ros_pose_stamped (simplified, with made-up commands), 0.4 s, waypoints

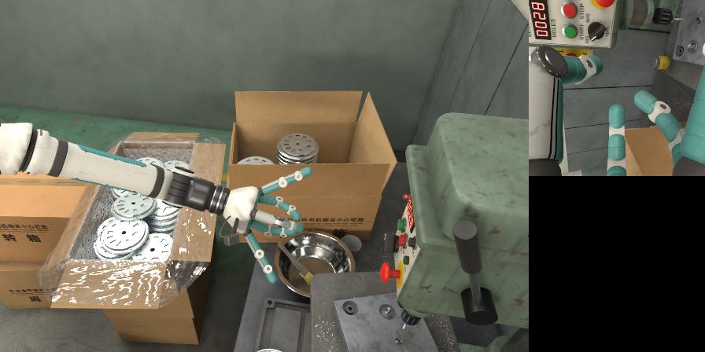R 820 -309 1141, 69 -67 -28, 35 64 -68, 43, tips 0 -35 146, 113 -37 129, 16 22 147, -16 22 147, -113 -37 129. Camera 476 -699 1763, 41 60 -68, 82 -57 0
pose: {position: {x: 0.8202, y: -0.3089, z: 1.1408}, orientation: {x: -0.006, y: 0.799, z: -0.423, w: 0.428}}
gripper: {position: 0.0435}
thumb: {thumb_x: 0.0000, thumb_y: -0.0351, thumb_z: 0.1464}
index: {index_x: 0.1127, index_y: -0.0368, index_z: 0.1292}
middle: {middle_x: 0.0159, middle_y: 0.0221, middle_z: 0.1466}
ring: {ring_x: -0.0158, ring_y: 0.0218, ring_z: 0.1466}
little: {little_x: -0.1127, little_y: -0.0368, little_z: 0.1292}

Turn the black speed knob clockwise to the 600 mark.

pose: {position: {x: 0.8702, y: -0.3689, z: 1.1244}, orientation: {x: -0.006, y: 0.720, z: -0.484, w: 0.497}}
gripper: {position: 0.0306}
thumb: {thumb_x: 0.0000, thumb_y: -0.0271, thumb_z: 0.1465}
index: {index_x: 0.1127, index_y: -0.0368, index_z: 0.1283}
middle: {middle_x: 0.0146, middle_y: 0.0193, middle_z: 0.1468}
ring: {ring_x: -0.0139, ring_y: 0.0200, ring_z: 0.1471}
little: {little_x: -0.1127, little_y: -0.0368, little_z: 0.1282}
